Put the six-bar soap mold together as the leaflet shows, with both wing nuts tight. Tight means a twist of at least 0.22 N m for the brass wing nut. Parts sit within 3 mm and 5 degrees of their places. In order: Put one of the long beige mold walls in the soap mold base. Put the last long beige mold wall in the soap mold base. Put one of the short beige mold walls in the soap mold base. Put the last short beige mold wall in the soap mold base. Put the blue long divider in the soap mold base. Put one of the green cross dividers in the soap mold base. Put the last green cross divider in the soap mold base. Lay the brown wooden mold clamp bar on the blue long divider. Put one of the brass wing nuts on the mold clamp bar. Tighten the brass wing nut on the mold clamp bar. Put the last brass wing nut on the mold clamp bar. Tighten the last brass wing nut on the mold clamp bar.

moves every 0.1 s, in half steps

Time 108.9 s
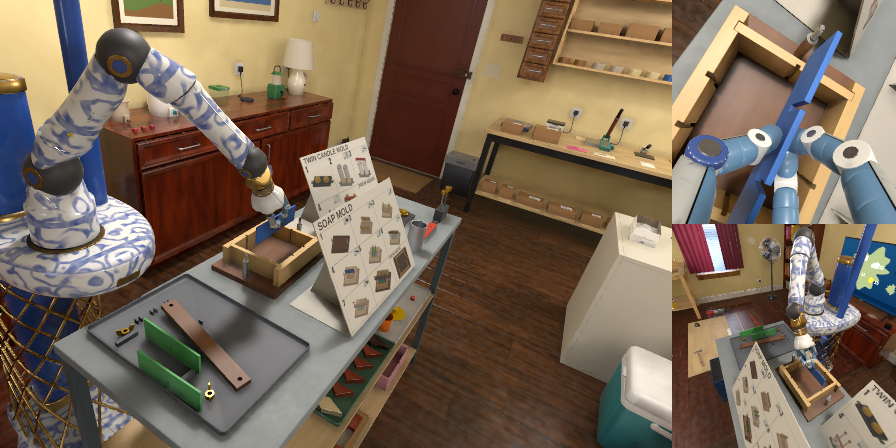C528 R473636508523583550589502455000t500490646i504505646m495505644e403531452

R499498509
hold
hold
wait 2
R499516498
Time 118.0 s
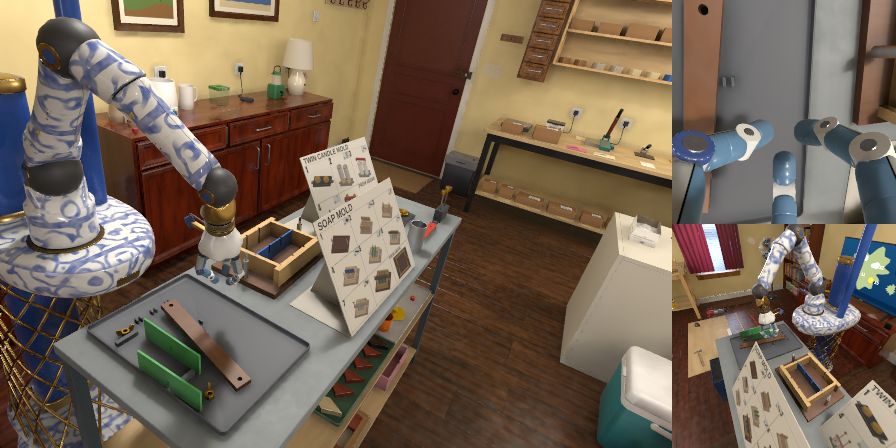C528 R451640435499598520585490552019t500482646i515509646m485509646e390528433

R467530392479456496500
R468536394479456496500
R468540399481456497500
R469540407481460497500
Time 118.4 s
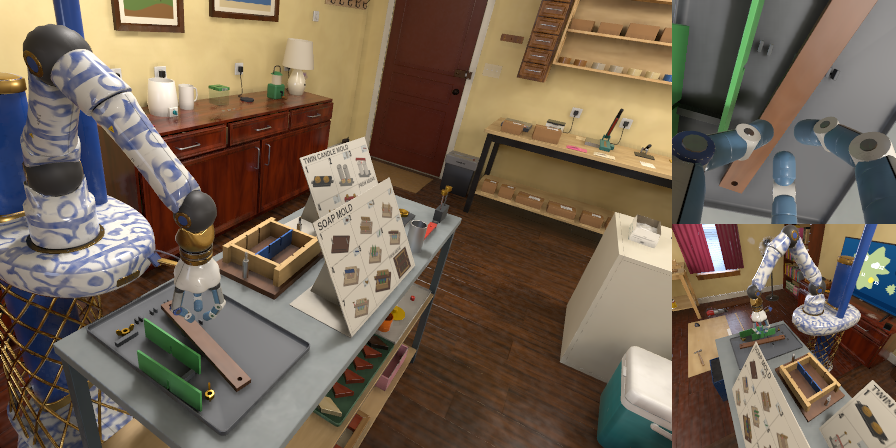C528 R444649412498600506563496578019t500482646i515509646m485509646e388530426

R477532427485470495500
R486524454490480496500
R493512477493490499500
hold
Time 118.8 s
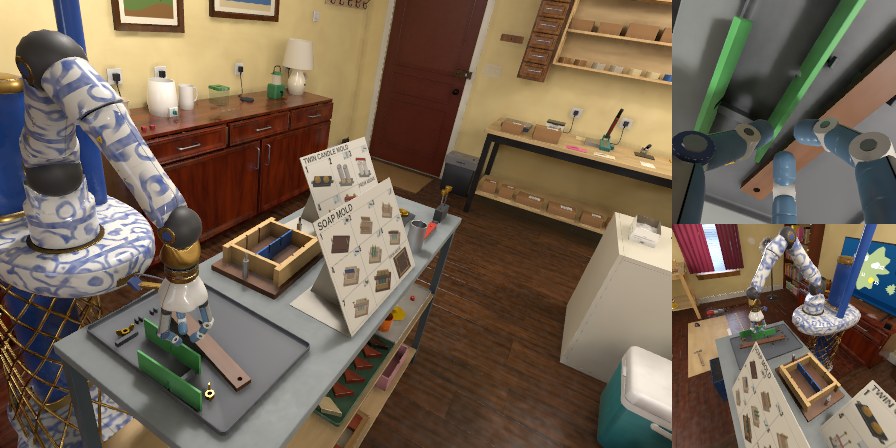C528 R441653403500600500552500585019t500482646i515509646m485509646e388532422

R500500500
hold
hold
R500504500
R500508500
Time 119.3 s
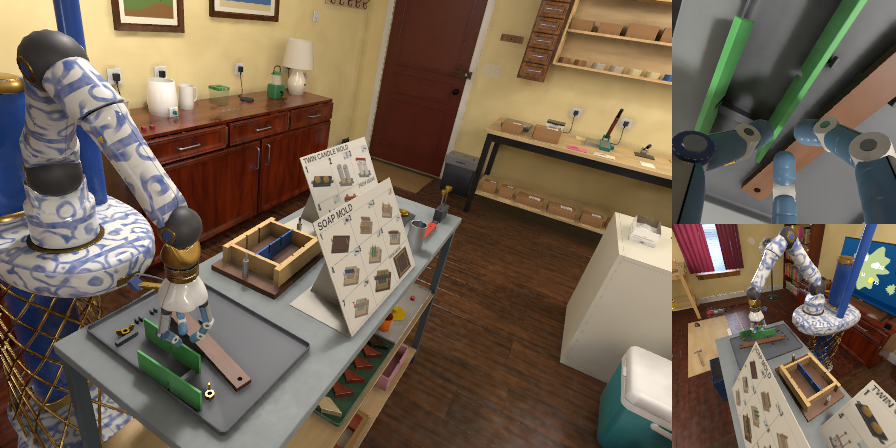C528 R441653403500600500552501585019t500482646i515509646m485509646e388532422

R500512500
R500512500502498499500
R500510500
R500510500
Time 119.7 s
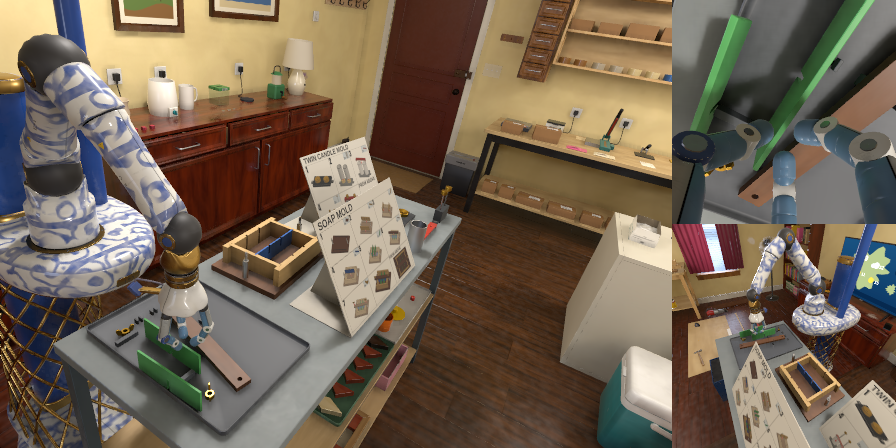C528 R441656403500600500552500586019t500482646i515509646m485509646e389533421

R501510502
R500510500
R500512500
R500512500
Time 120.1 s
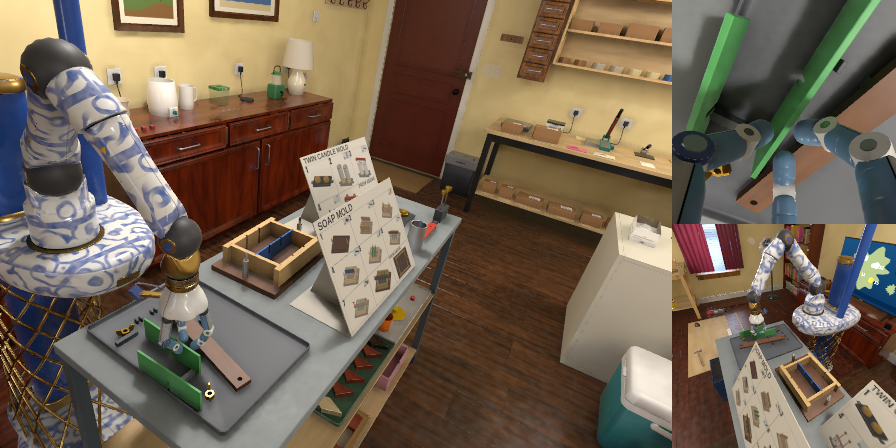C528 R442658403500600500552500586019t500482646i515509646m485509646e391535420

R500510500
R500506500
R500504500
hold
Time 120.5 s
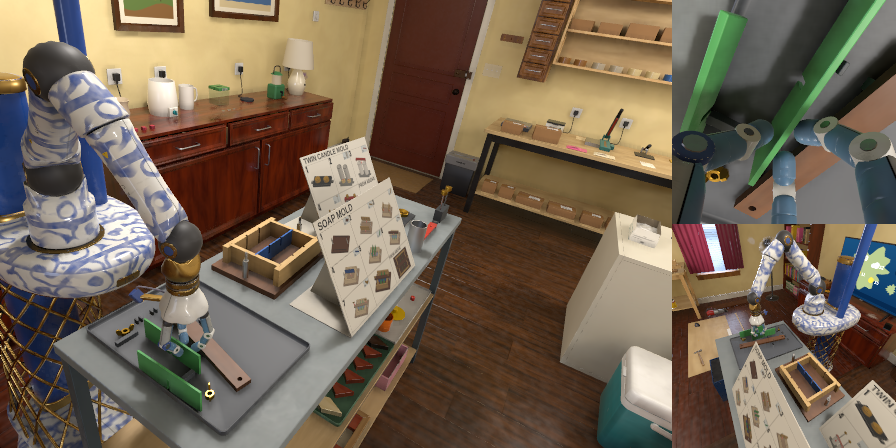C528 R442660403500600500552500586019t500482646i515509646m485509646e392536419

hold
hold
Rt500505500i496498500m504498500
hold
Ri496498500m504497500
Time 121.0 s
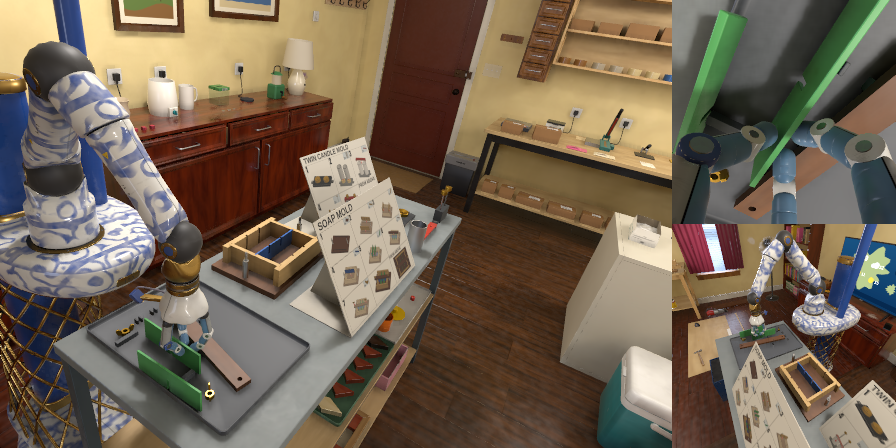C528 R442660403500600500552500586012t500486646i512507647m488507647e392536419

Rt500505500i496497500m504497500
Ri496497500m504497500
Rt500499500i495497500m502499500
Ri495497499m500500499
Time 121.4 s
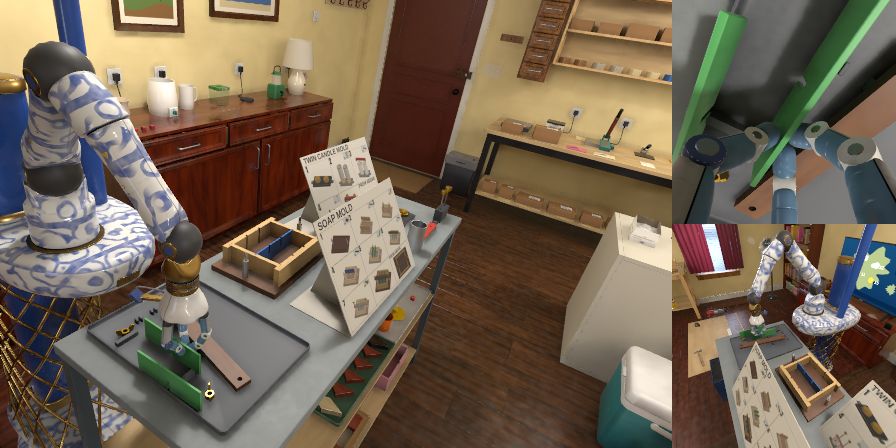C528 R442660403500600500552500586008t500487647i509506648m490506647e391536419

Rt500499499i494496499
Rt500508497i492495495m508495496
Rt500520490i480488484m522487486
Rt500529482i470482471m532481473
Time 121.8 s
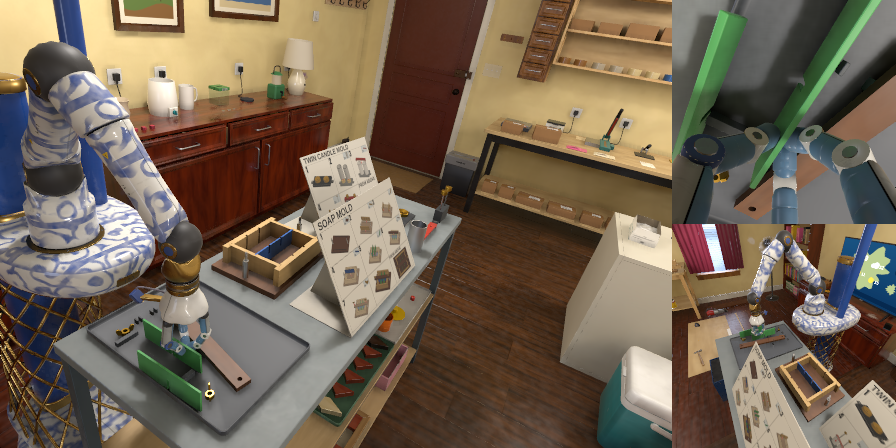C528 R442660403500600500552500586001t500489646i505504646m494504645e392536419

Rt500530479i468480467m532481469
Rt500529480i469481468m531481470
hold
hold
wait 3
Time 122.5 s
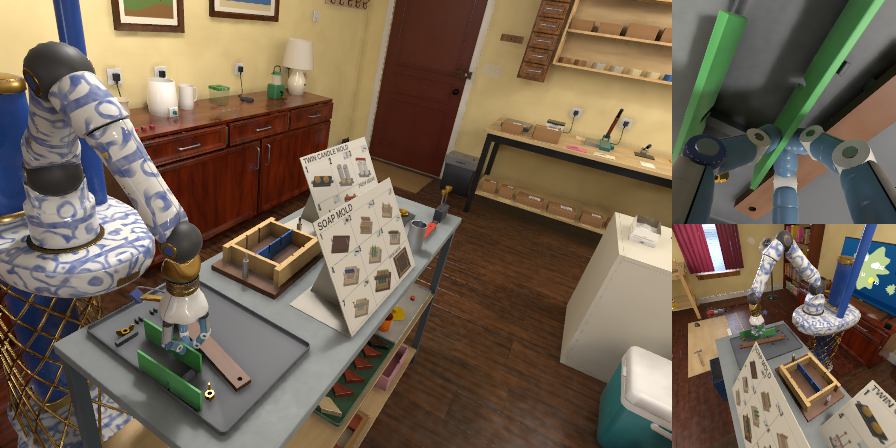C528 R442660403500600500552500586000t500490646i505504645m495505645e392536419

R500478500
R501454504
R509440529
R523436558
